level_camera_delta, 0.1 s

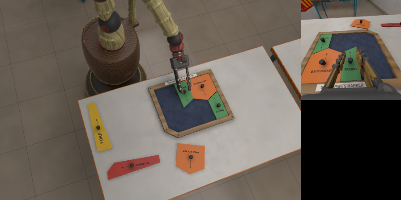R 264 1276 575, 26 58 -77, -95 0 -31, 37. Base. Camera 1346, 5 93 36, 100 -6 0

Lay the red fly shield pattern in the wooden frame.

R485478478500504500505 B500500500
